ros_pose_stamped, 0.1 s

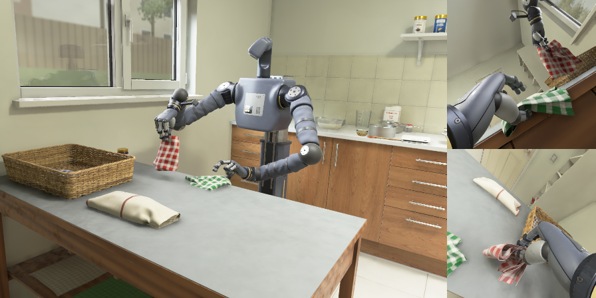R 595 -131 188, 9 1 -100, 98 18 9, 0, tips 14 37 125, 23 49 125, 6 52 127, -10 43 56, -22 42 51. L 450 61 30, 90 -24 -37, -36 10 -93, 46, tips 15 -16 124, 24 -77 126, 6 -77 126, -10 -40 66, -21 -39 60. Base. Camera 1557 1048 463, -74 -64 -21, -66 75 4
right_pose: {position: {x: 0.5953, y: -0.1307, z: 0.1875}, orientation: {x: 0.639, y: 0.768, z: 0.034, w: 0.029}}
right_gripper: {position: 0.0000}
right_thumb: {thumb_x: 0.0142, thumb_y: 0.0369, thumb_z: 0.1252}
right_index: {index_x: 0.0234, index_y: 0.0490, index_z: 0.1253}
right_middle: {middle_x: 0.0065, middle_y: 0.0522, middle_z: 0.1270}
right_ring: {ring_x: -0.0097, ring_y: 0.0427, ring_z: 0.0560}
right_little: {little_x: -0.0220, little_y: 0.0420, little_z: 0.0507}
left_pose: {position: {x: 0.4495, y: 0.0611, z: 0.0296}, orientation: {x: -0.504, y: 0.657, z: -0.445, w: 0.340}}
left_gripper: {position: 0.0460}
left_thumb: {thumb_x: 0.0150, thumb_y: -0.0162, thumb_z: 0.1245}
left_index: {index_x: 0.0236, index_y: -0.0770, index_z: 0.1258}
left_middle: {middle_x: 0.0062, middle_y: -0.0774, middle_z: 0.1255}
left_ring: {ring_x: -0.0099, ring_y: -0.0400, ring_z: 0.0659}
left_little: {little_x: -0.0214, little_y: -0.0389, little_z: 0.0596}
base: {forward: 0.0000, left: 0.0000, turn_left: 0.000}

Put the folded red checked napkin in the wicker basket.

right_pose: {position: {x: 0.5952, y: -0.1306, z: 0.1877}, orientation: {x: 0.639, y: 0.768, z: 0.034, w: 0.029}}
right_thumb: {thumb_x: 0.0206, thumb_y: 0.0796, thumb_z: 0.1016}
right_index: {index_x: 0.0175, index_y: 0.0293, index_z: 0.1154}
right_middle: {middle_x: 0.0040, middle_y: 0.0305, middle_z: 0.1132}
right_ring: {ring_x: -0.0098, ring_y: 0.0429, ring_z: 0.0559}
right_little: {little_x: -0.0217, little_y: 0.0421, little_z: 0.0506}
left_pose: {position: {x: 0.4494, y: 0.0611, z: 0.0296}, orientation: {x: -0.504, y: 0.658, z: -0.445, w: 0.340}}
left_gripper: {position: 0.0350}
left_thumb: {thumb_x: 0.0150, thumb_y: -0.0222, thumb_z: 0.1244}
left_index: {index_x: 0.0236, index_y: -0.0708, index_z: 0.1258}
left_middle: {middle_x: 0.0062, middle_y: -0.0722, middle_z: 0.1255}
left_ring: {ring_x: -0.0100, ring_y: -0.0400, ring_z: 0.0659}
left_little: {little_x: -0.0211, little_y: -0.0389, little_z: 0.0597}
